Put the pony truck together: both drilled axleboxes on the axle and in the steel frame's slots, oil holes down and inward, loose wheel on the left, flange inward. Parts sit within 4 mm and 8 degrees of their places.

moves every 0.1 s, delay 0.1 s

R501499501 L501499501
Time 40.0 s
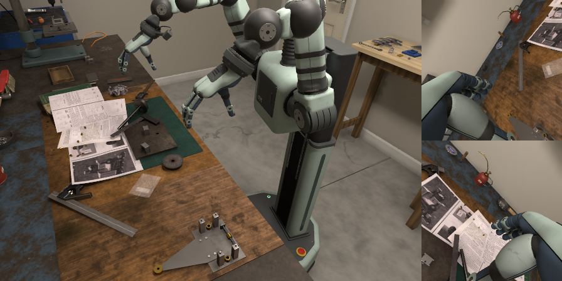C537 R445594474500600500404500472081t513490603i518589604m503589605r489590602e519547530 L503581381500600500596500527081t513510603i518411604m503411605r489410602e563541440

B500504502
B499513507
B498526514
B497538520
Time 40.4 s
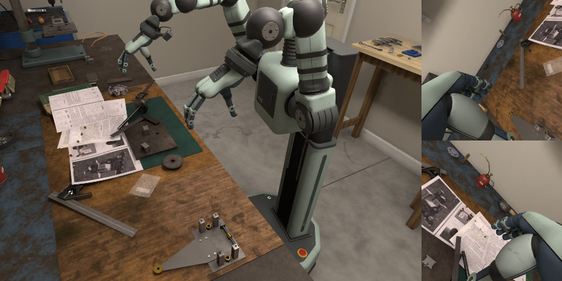C537 R446595468500600499404500471081t513490603i518589604m503589605r489590602e520547524 L506580377501600499596499529081t513510603i518411604m503411605r489410602e566541435

B497548525
B496555529
B495558530
B495557530
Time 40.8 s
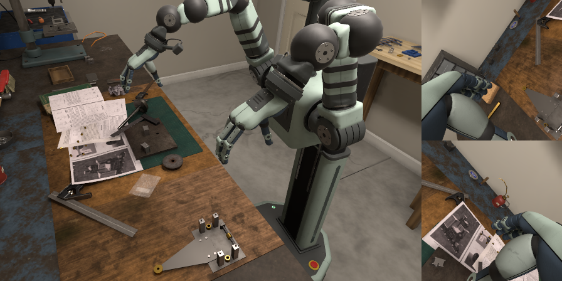C537 R458595433500600500407500463081t513490603i518589604m503589605r489590602e526547497 L525581347500600500593499537081t513510603i518411604m503411605r489410602e579541412

B496553528
B497545524
B497535518
B498524512
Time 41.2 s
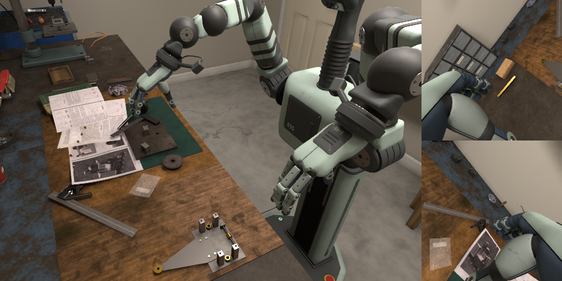C537 R470594405500600501410500456081t513490603i518589604m503589605r489590602e533547475 L543581324500600501590500544081t513510603i518411604m503411605r489410602e592541394

B500511506
R499500505
hold
hold
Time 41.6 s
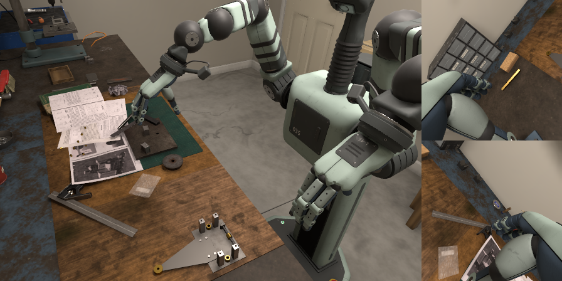C537 R471595403500600500411500455081t513490603i518589604m503589605r489590602e533547472 L545581323501600500590499544081t513510603i518411604m503411605r489410602e594541392

hold
hold
hold
hold
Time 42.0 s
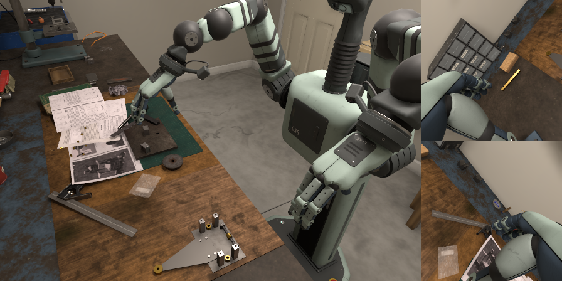C537 R471594402500600500411500455081t513490603i518589604m503589605r489590602e534547472 L546581322500600500590500545081t513510603i518411604m503411605r489410602e594541391

hold
hold
hold
Ri499500500m500496500r500499500
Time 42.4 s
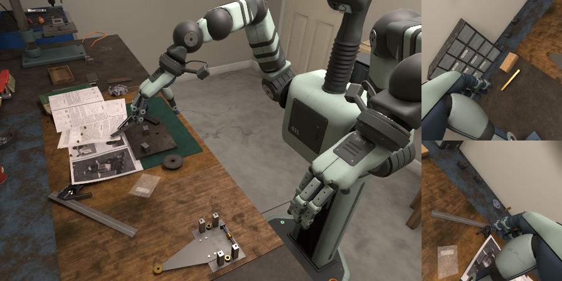C537 R471594403500600500411500455081t513490603i518589604m503589605r489590602e534547472 L545581323500600500590500544081t513510603i518411604m503411605r489410602e594541391

Ri498500500m500476497r500485501
Ri496500500m501455480r501459492
Ri496500500m501454466r502447467
Rm501472462r502461457
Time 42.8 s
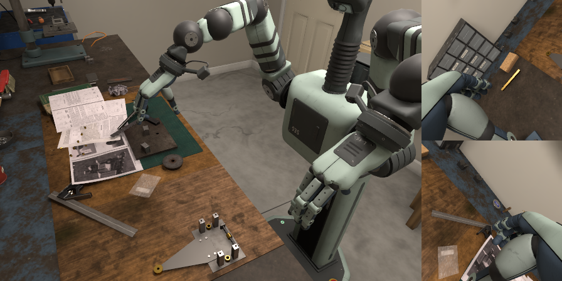C537 R471594402500600500411500455066t513490603i514589604m504547588r490550594e534547472 L545581322500600500590500544081t513510603i518411604m503411605r489410602e594541391

Rm501490475r502483465
Rr501497484
Rm501499496r500499494
Rr500500496
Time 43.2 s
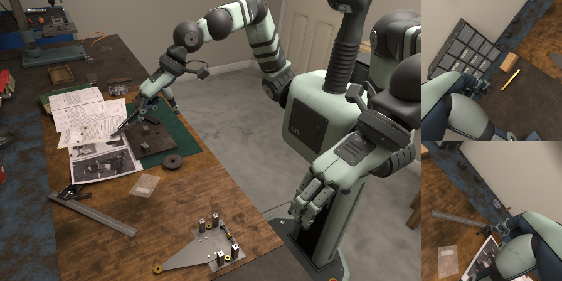C537 R471594402500600500411500455060t513489603i513588604m505537564r492533559e534547472 L545581322500600500590500544081t513510603i518411604m503411605r489410602e594541391

Rr500501497 Lr500501500
Li501500500r500515501
Li502500500m501500500r500540492
Lm502500500r502553468
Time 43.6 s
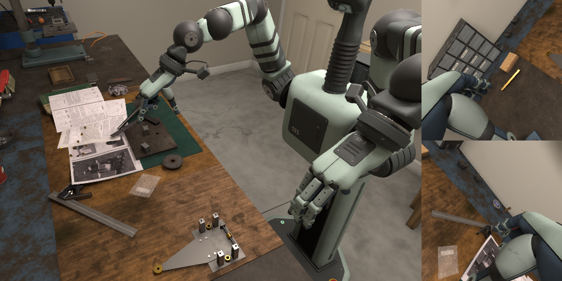C537 R471594402500600500411500455060t513489603i513588604m506536562r492534556e534547472 L545581322500600500590500544081t513510603i519411604m504411605r489427603e594541391

Lr502540454
hold
hold
Lr500500494
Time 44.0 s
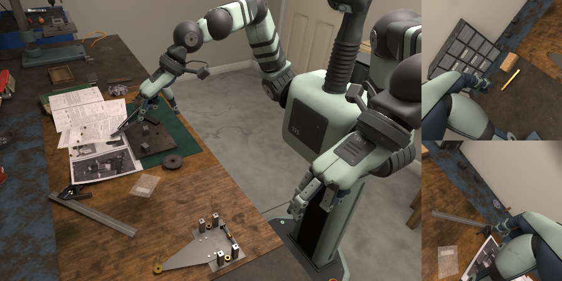C537 R471594402500600500411500455060t513489603i513588604m506536562r492534556e534547472 L545581322500600500590500544081t513510603i520411604m505411605r491467559e594541391

Rt500501500i500498500
R499502505500504500500t500505501i500495501
R496507511500508500500t500508501i500492501
R492514519500515500500t500510501i500492500
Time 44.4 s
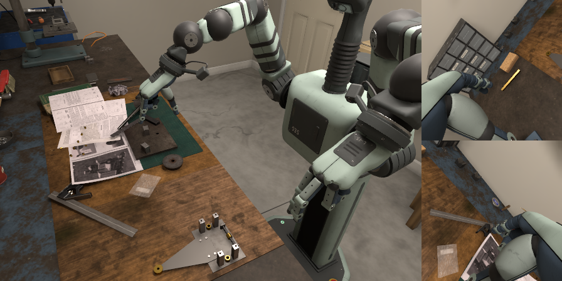C537 R470595404500600500409500459054t513492604i513582606m506536562r492534556e534547471 L545581322500600500590500544081t513511603i520411604m505411605r491467555e594541391

R489520526500523500500t500511501i500494499
R487524531500527500500t500511500
R486525534500529500500t500505500i500496499
R486526535500530500500t500503500i500498500
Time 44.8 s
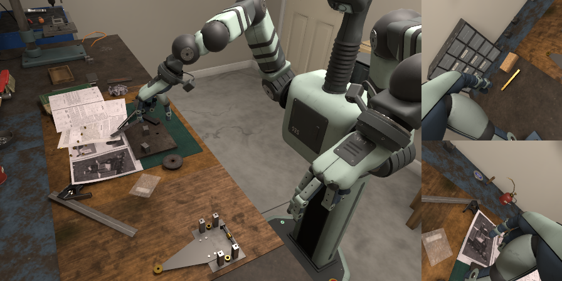C537 R464606416500600500400500497036t513506605i513573606m506536562r492534556e531548471 L545581322500600500590500544081t513511603i520411604m505411605r491467555e594541391

R486527533500530500500t500502500i500498500
R486527532501529501500t500513499i500488499m500500498r500500498
R486527531501529500500t500501500i500499500m499500500r500500499
R486528531500530500500t500506500i500494500e486515483
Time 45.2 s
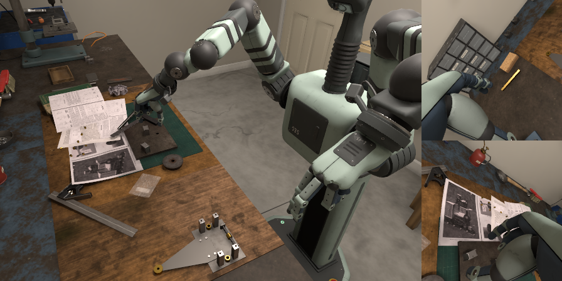C537 R458617430500600500408500540025t513513604i513565605m505536561r492534555e526553466 L545581322500600500590500544081t513511603i520411604m505411605r491467555e594541391

R486529531500529500500t500495500i500506500m500500501r500500501e486516482
R489534528500524500500e487516484
R492538522500518500500
R496532513500510500500
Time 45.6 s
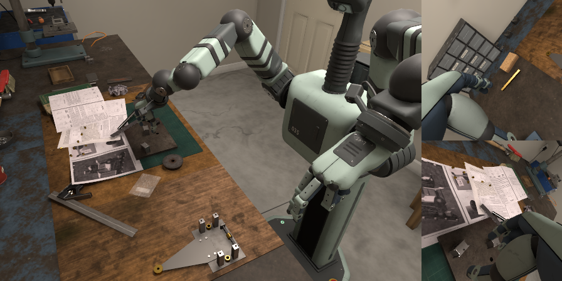C537 R453632441501600500428500570032t513509604i513570605m505536562r492534556e520559461 L545581322500600500590500545081t513511603i520411604m505411605r491467555e594541391

R498521506500504501500
R500510502
R501503501
hold
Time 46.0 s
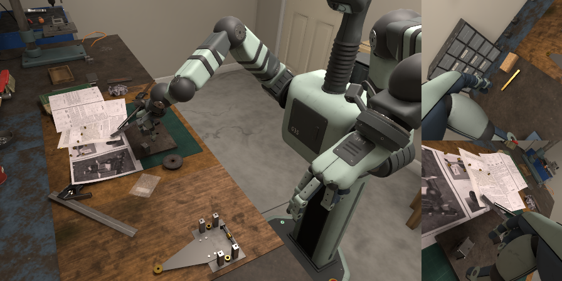C537 R452638443500600500431500572033t513508604i513571605m505536562r492534556e518561461 L545581322500600500590500544081t513511603i520411604m505411605r491467555e594541391

hold
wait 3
R502499501
hold
hold
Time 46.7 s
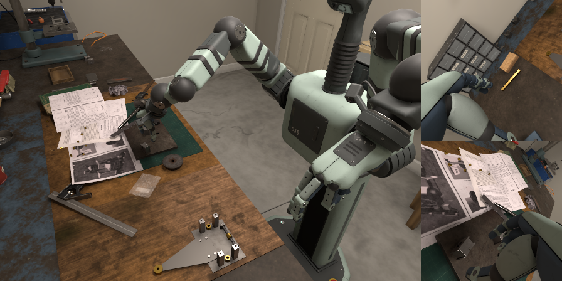C537 R452638443500600500431500572033t513508604i513571605m505536562r492534556e518561461 L545581322500600500590500544081t513511603i520411604m505411605r491467555e594541391

hold
R496503501
R492509501500501500500
R492517501
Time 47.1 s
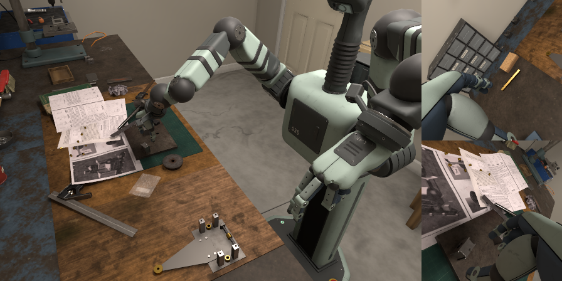C537 R450640443500600500431500573033t513508604i513571605m505536562r492534556e516563460 L545581322500600500590500544081t513511603i520411604m505411605r491467555e594541391

R494522501
R497521501
R500516501500500500500
R501508501
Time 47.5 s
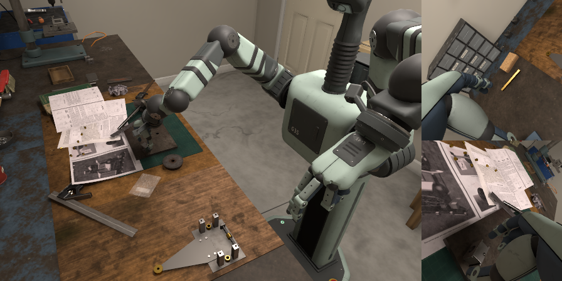C537 R448648443500600500431500573033t513508604i513571605m505536562r492534556e513568459 L545581322500600500590499544081t513511603i520411604m505411605r491467555e594541391

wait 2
Rt500503500i500498500
Rt500506500i500495500
Rt500506500
Rt500505500i500495500
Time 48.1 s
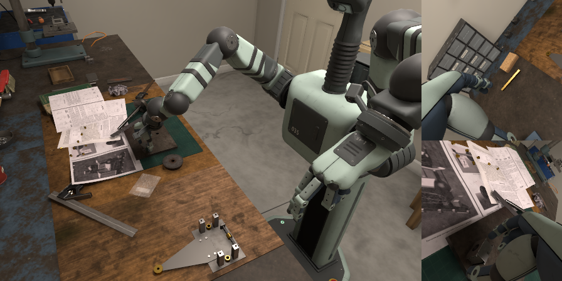C537 R448649443500600500431500573028t513511604i513568605m505536562r492534556e513568459 L545581322500600500590500544081t513511603i520411604m505411605r491467555e594541391

Rt500504500i500495500
Rt500504500i500495500
Rt500504500i500495500
Rt500504500i500495500
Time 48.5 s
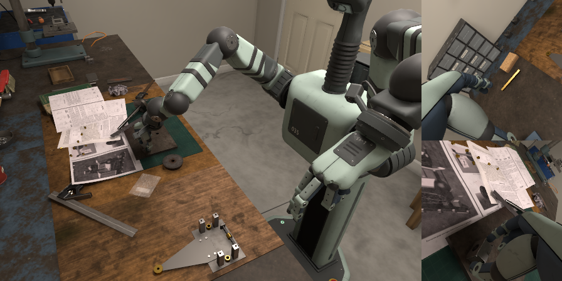C537 R448649443500600500431500573020t513516604i513562605m505536562r492534556e513568459 L545581322500600500590500544081t513511603i520411604m505411605r491467555e594541391

Rt500504500i500495500
Rt500504500i500495500
Rt500504500i500495500
Rt500504500i500495500
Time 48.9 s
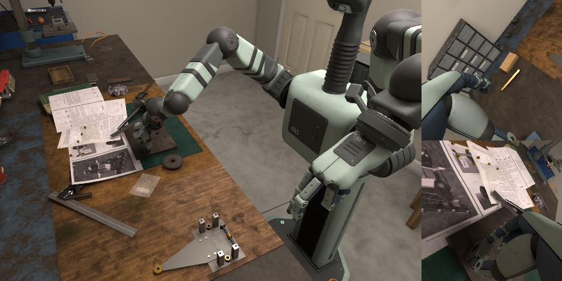C537 R448649443500600500431500573013t513521605i513557606m505536562r492534556e513568459 L545581322500600500590500544081t513511603i520411604m505411605r491467555e594541391

Rt500506499i500494499
Rt501519494i503481493m500500498r500500498
Rt503531487i505470485m500500497
Rt504534484i506467482r500500497
Rt504535484i506467482m500500497
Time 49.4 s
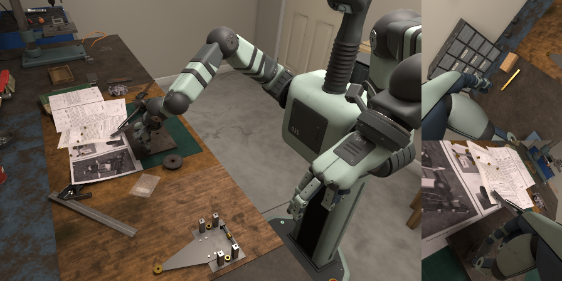C537 R448649443500600500431500573010t513523604i514554605m506537560r492534554e513568459 L545581322500600500590500544081t513511603i520411604m505411605r491467555e594541391

R501498501m500500497r500500498 Lt500498501i500504501m500502500
R502491500i506467482r500500498 L499501504502501503500t500495501i500508501m500505500
R503482499499500500500t504535483m500500497r500500498 L495503509505503506500t500492501i500511501m500508500e500500494
R507471495494499499500 L490506516510506512500t500490501i500511500m500510500e501499490
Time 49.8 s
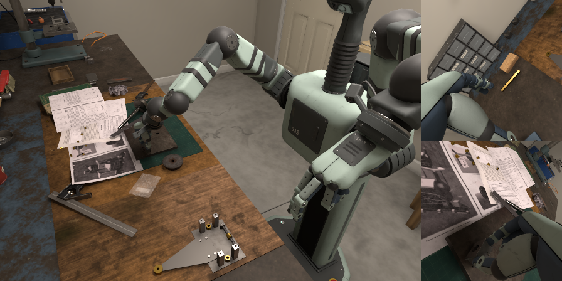C537 R448647443500600500432500573010t513523605i513554605m506537557r492534551e514566459 L544581324498600502590501543080t513508604i520417605m505414605r491467555e594541391

R511465490487497497500m500500498r500500498 L485508523514508516500t500490501i500510500m500511500e503499487
R519467484479495495500m500500498r500500498 L482509528517510519500t500493500i500510500m500511500e505499485
R526471480473493494500 L480510530518510521500t500496499i500505500m500512500e505500481
R529473477470492493500m500501498r500501498 L479511529518510521500t500497498i500504500m500505500e506500477
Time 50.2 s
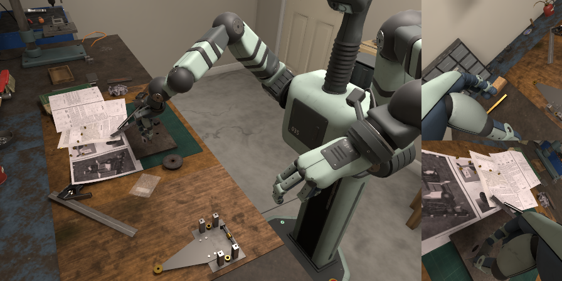C537 R453635438504598483429515569010t513523604i513554605m506537555r492534549e517559469 L538585332479596521593512535057t513497606i520428605m505425605r491467555e596541387

R529473475469492493500 L479513527518511521500t500494499i500504500m500505500e510501470
R529474475469493493500 L479514527518511521500t500496500m500503500e514504463
R529476474470493493500 L479514527518510521500t500495500e516508455
R529477474470492493500r499501499 L479514528518510521500t500495500e516514447
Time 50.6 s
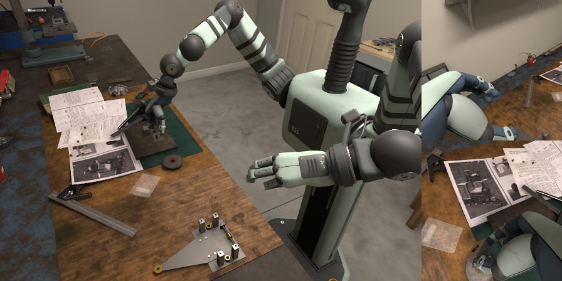C537 R466623426517581443425548546010t513523604i513554605m506538553r492535548e518556494 L528589345458576550591533526046t513492604i520434606m505433605r491467555e600541375

R529476474469492493500 L478514528518510521500t500493499i500504499m500503499e511523438
R528476474469492493500 L477514529518511521500t500499500i501500500m500501500e503536432
R528477474469492493500 L477513529518511520500t500499500i501500500m500501500e494548431
R529479473470492493500 L478513528518510520500i500498500m500499500e483559436
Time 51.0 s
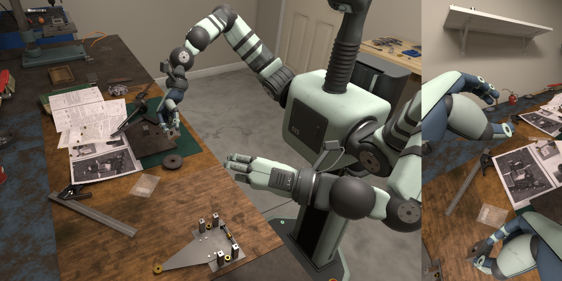C537 R480610412534542416428570506010t513523604i513554605m506538553r491536547e514569515 L516595360449540576580555525039t513487604i520436605m505435605r491467555e604556343

R529479472471493493500 L479512528517509520500m500499500e472566447
R528483466477495494500 L479511528515508518500e465564463
R527488461483496496500 L479509529512507514500e461555480
R522494466491497498500 L483506529507504509500e469537492
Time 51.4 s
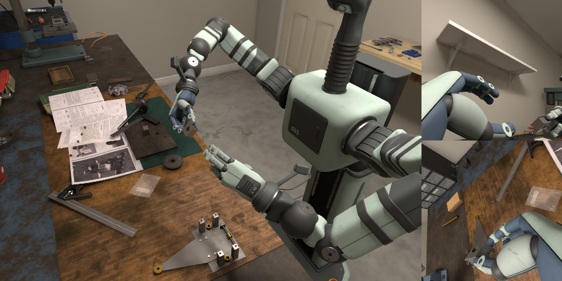C537 R490602401543509410435572476010t512523604i513554605m506538553r491536547e510576517 L507598371452510587568568529040t513487604i520435605m505435605r491467555e595576328

R514498477496499499500 L488503527503501504500e479520499
R508498489 L492500524e486512501
L494499519e491507501
L496499511
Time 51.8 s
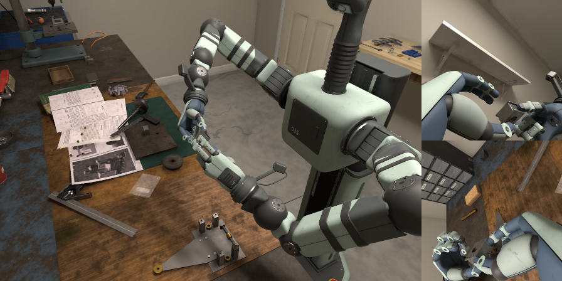C537 R497600389545500411437571468010t512523604i513554605m506538553r491536547e507575510 L501600382455500589563571532040t513487604i520435605m505434605r491467555e585588326

L499500504
hold
hold
hold
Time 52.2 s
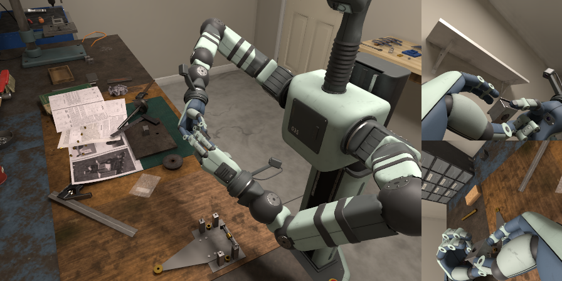C537 R497600390545500411437571468010t512523604i513554605m506538553r491536547e507575510 L500600384455501589563571532040t513487604i520435605m505434605r491467555e584588326

hold
L501499501
L502499501
hold
L502499501
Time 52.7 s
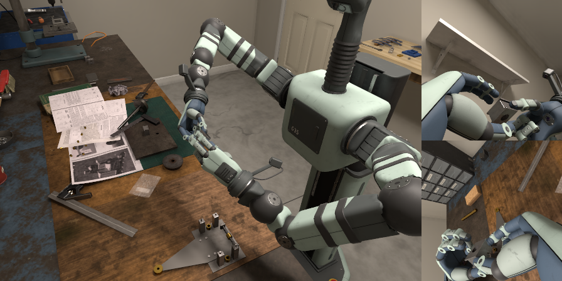C537 R497600390545500411437571468010t512523604i513554605m506538553r491536547e507575510 L500600384455501589563571532040t513487604i520435605m505434605r491467555e584588326

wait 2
Lt501490501i498508501m498509501
Lt501481500i499509500m498511499
Lt503475496i499514497m499514495
Lt504474493i500514496m500514494
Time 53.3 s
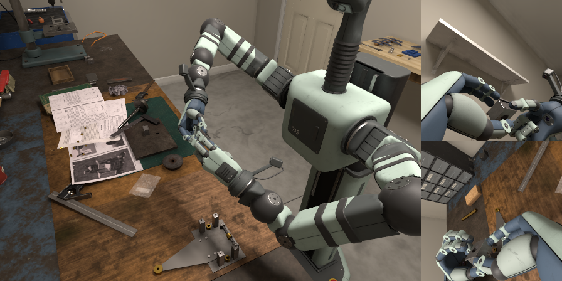C537 R497600390545500411437571468010t512523604i513554605m506538553r491536547e507575510 L500600384455501589563571532021t514476605i518442605m503443605r491467555e584588326

Lt505471488i499514495m500513493
Lt504471487i499514495
Lt502470486m501513493
Lt502470485
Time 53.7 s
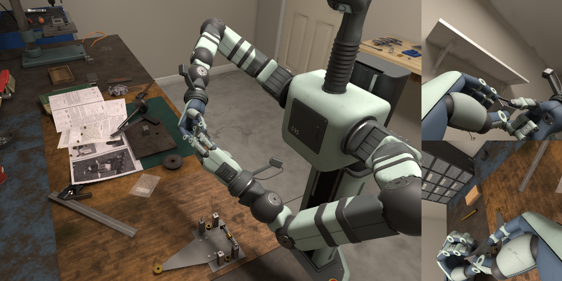C537 R497600390545500411437571468010t514523604i513554605m506538553r491536547e507575510 L500600384455501589563571531012t515471605i519446604m502447602r491467555e584588326

hold
hold
Rt501519494i503482494
Rt499500500i500499500
R501500501t500499500i500501500
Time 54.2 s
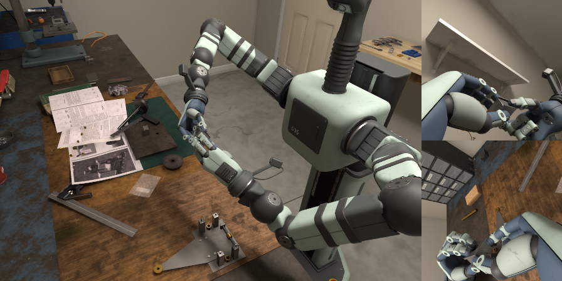C537 R497600390545500411437571468011t514523605i513555605m506538553r491536547e507575510 L500600384455501589563571531011t515471605i519446604m504447602r491467555e584588326

hold
Rt500500499i500500499
Rt499500500i500500499
Rt499496500i500504500
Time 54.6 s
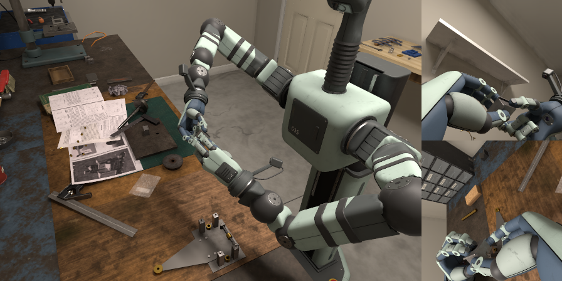C537 R497600390545500411437571468014t515520604i513557605m506538553r491536547e507575510 L500600384455501589563571532011t515471605i519446604m504447602r491467555e584588326

Rt498492500i500509500m500499504r500499504
Rt498488499i500512500m500498506r501498505
Rt499489499i500511500m500499507r501498506
Rt499493500i500506500m500500505r500499505
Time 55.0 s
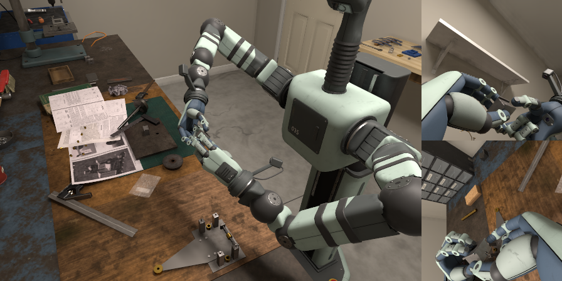C537 R497600390545500411437571468027t513512604i512567605m506536557r491534551e507575510 L500600384455501589563571532011t516471605i519446604m504447602r491467555e584588326

Rt500498500m500501504r500500504
hold
hold
Re502495498
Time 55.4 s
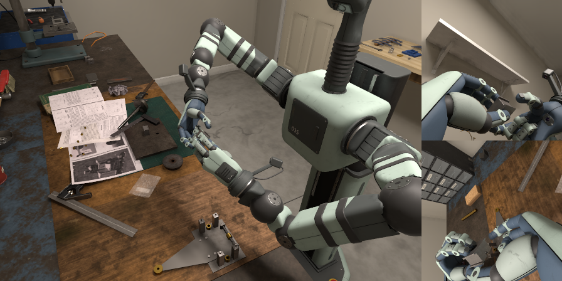C537 R497600390545500411437571468033t513508604i512570605m506537562r492534555e507575510 L500600384455501589563571532011t516471605i519446604m504447602r491467555e584588326

Re506488496
Re510484494
Re511482493
Re511482492
